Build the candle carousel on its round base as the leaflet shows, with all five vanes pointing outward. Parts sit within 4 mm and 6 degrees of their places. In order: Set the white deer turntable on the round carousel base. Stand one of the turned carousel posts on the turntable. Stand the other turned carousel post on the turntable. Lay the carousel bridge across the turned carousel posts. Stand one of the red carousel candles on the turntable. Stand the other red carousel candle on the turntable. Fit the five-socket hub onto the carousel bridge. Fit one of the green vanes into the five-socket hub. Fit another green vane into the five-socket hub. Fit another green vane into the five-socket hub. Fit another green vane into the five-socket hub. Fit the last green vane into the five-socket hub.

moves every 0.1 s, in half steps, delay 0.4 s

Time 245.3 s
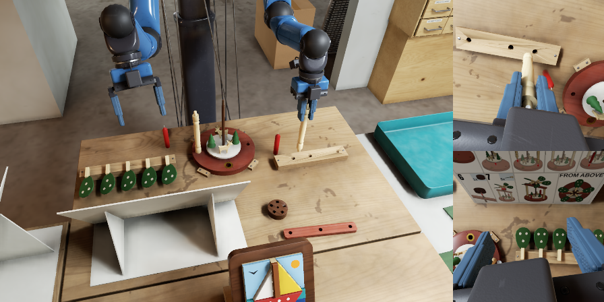C544 R447644418517591461408500461094e435637505 L557674456503599487402500480019e542632540

L424510548509498503500
L445508536509498503500
L465504522
L483502511504500501500
hold
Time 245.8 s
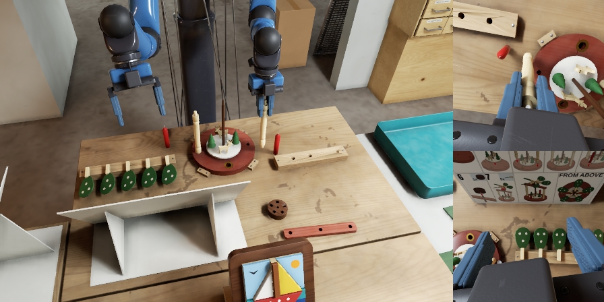C544 R447644418517591461408500461094e435637505 L525676466503599488402500479019e528639551

L500500500
hold
L500500500
L500504500
L500508500
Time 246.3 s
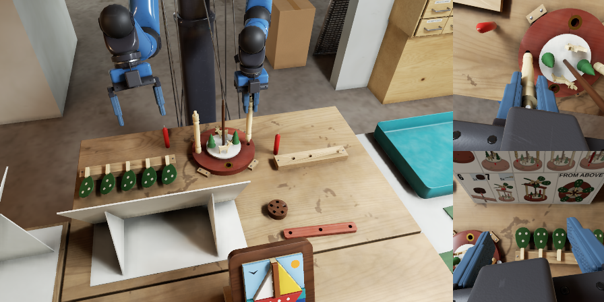C544 R447644418517591461408500461094e435637505 L518677470502600492402500479019e527640551

L500510500
L500510500
L500508500
L500506500
L500506500
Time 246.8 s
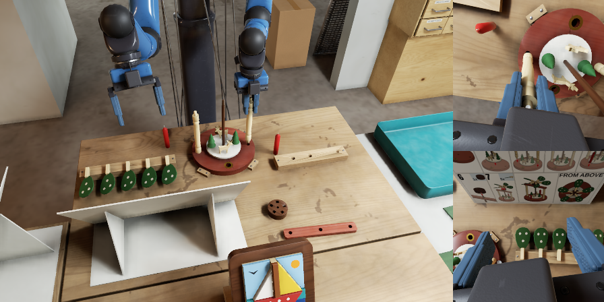C544 R447644418517591461408500461094e435637505 L518679470502600492402500479019e527640552

L500506500
L500508500
L500510500
L500510500
L500508500
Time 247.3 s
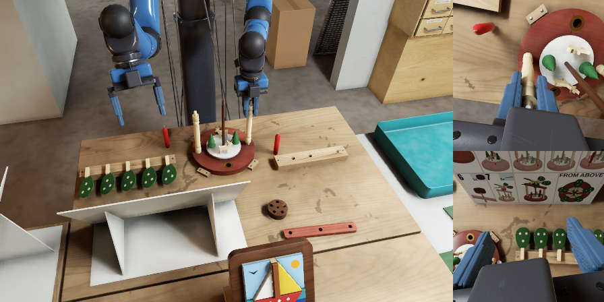C544 R447644418517591461408500461094e435637505 L518681470502600492402500479019e527640552

L500508500
L499508502
L499506502
hold
hold
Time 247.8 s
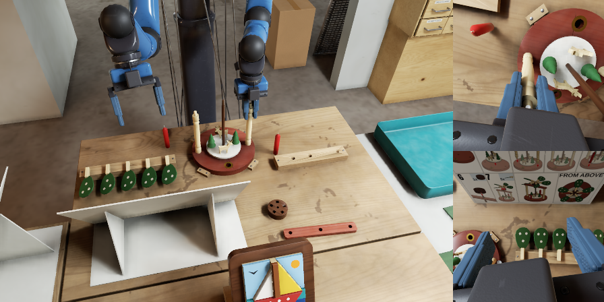C544 R447644418517591461408500461094e435637505 L519684469502600492402500479019e527640552

hold
L500502500500500500521
hold
hold
hold
hold
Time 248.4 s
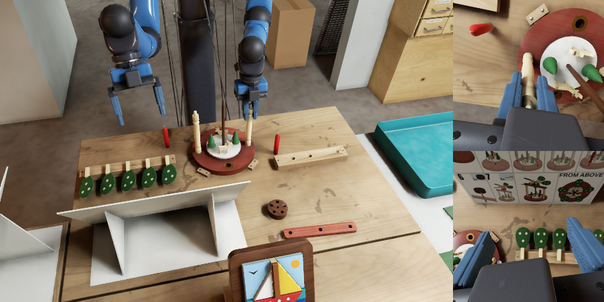C544 R447644418517590461408500461094e435637505 L518685470502600492402500479019e527641553

hold
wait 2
L504492482500500500528
L511482463
L519476456500496500500
L533474459500488500500
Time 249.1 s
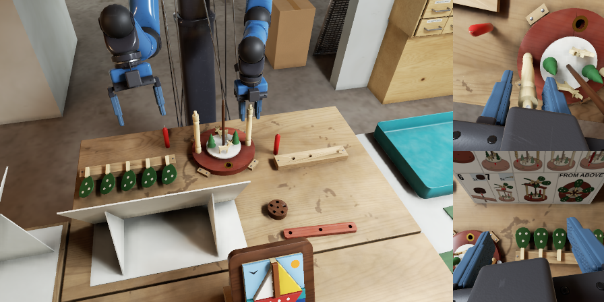C544 R447644418517591461408500461094e435637505 L518685470502600492402500479040e527641553

L562472473502472501500
L591472493502458501500
L606474505502448501500
L611474511502444501500
L611476515502444501500
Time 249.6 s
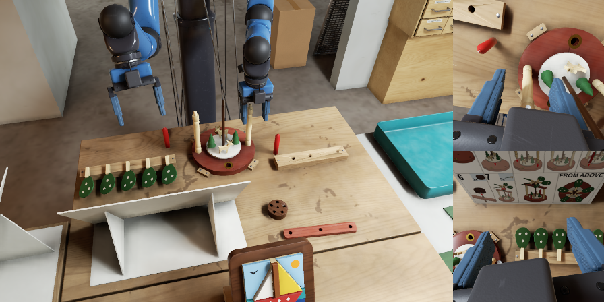C544 R447644417517591461408500461094e435637505 L525679460502600492404500472068e530634543

L611478517502444501500
L611480517501444503500
L611478517501444503500
L611478517502446501500
L609478516502446501500
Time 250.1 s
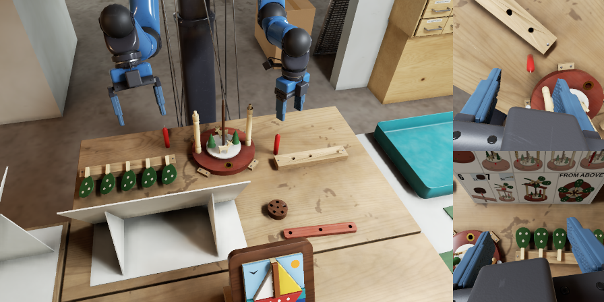C544 R447644418517590461408500461094e435637505 L552673462504600496427500432068e539633541

L600480516501450503500
L587482513499456502500
L562488511500468500500
L540492507500480500500
L520494503500490500500
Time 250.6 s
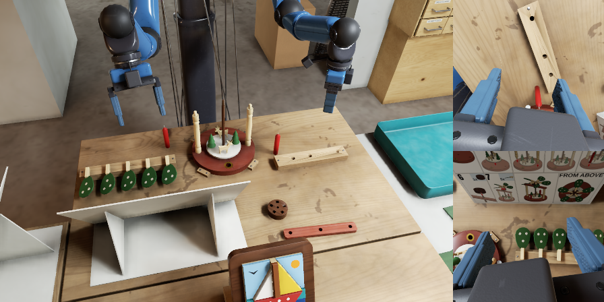C544 R447644418517590461408500461094e435637505 L585667467503600499477500403068e557627539

hold
hold
hold
hold
hold
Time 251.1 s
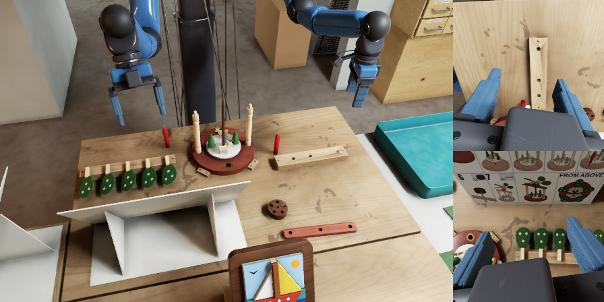C544 R447644418517591461408500461094e435637505 L598664469502600500499500400068e562624538

B501500499
B504500496
B509500491
B513499487
B517499483
B520499480
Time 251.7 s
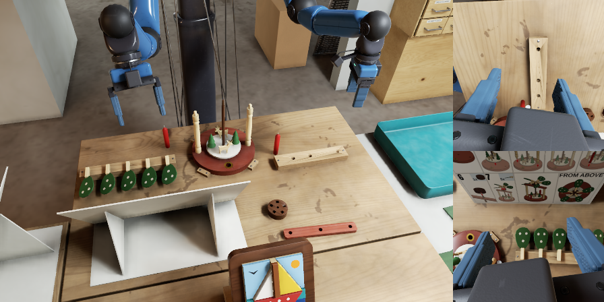C544 R447644418517590461408500461094e435637505 L598664468502600500499500400068e562624538

B524499476
B526498474
B528498472
B529498471
B530499469
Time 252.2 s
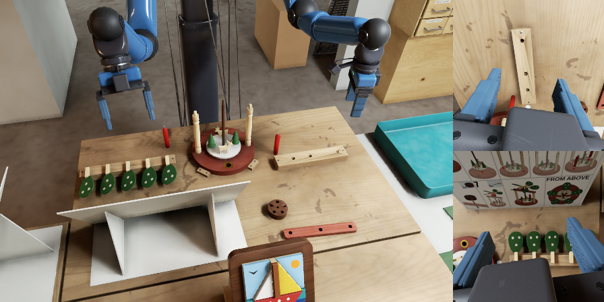C544 R440644412514590460406500466094e433637500 L593664454502600500493500400068e561624526

B530498469
B529498471
B528498473
B526499474
B523499476
